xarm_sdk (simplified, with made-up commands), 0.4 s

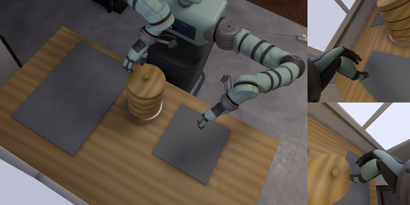R 546 14 1118, 0 0 -100, 93 -38 0, 37, tips 13 15 104, 18 64 105, 3 64 105. L 554 324 1022, 0 0 -100, -91 42 0, 38, tips 13 -14 105, 18 -65 106, 3 -64 105. Base. Camera 1006 289 1916, -41 -17 -89, -50 86 7
right.set_servo_cartesian([546.0, 14.3, 1117.5, 179.8, 0.1, 67.7])
right.set_gripper_position(386)
right.move_thumb(12.8, 14.5, 104.3)
right.move_index(17.8, 63.6, 105.1)
right.move_middle(3.3, 63.9, 105.5)
left.set_servo_cartesian([553.9, 323.7, 1021.7, 179.9, 0.0, -115.1])
left.set_gripper_position(399)
left.move_thumb(13.0, -14.2, 104.8)
left.move_index(18.0, -65.0, 105.7)
left.move_middle(3.0, -64.1, 105.1)
base.move(0.0, 0.0, 0.0)

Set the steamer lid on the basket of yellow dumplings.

right.set_servo_cartesian([573.5, -81.7, 1122.2, 179.9, -0.1, 65.9])
right.set_gripper_position(383)
right.move_thumb(12.8, 14.7, 104.3)
right.move_index(17.9, 64.0, 105.1)
right.move_middle(3.3, 63.6, 105.4)
left.set_servo_cartesian([554.5, 323.1, 1021.5, 179.8, 0.1, -115.1])
left.move_thumb(13.2, -14.2, 104.8)
left.move_index(18.0, -64.9, 105.7)
left.move_middle(3.1, -63.9, 105.1)
base.move(0.2, -0.1, 0.0)
